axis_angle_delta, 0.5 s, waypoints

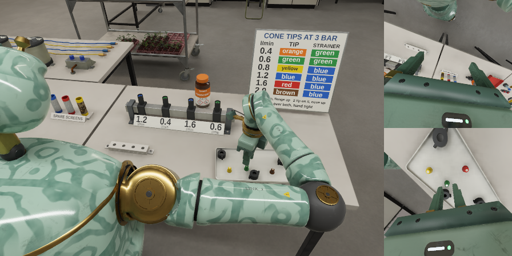R 354 -474 57, 0 1 -100, 87 -50 0, 23. L 291 166 372, 1 0 -100, 0 100 0, 110. Base. Camera -195 -344 674, 75 6 -66, 5 -100 -4

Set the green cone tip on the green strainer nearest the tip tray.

right position: -0.3 0.1 -3.0; rotation: -0.55 0.84 0.03 0.5
left position: 0.0 0.0 0.0
base: 0.0 0.0 0.0
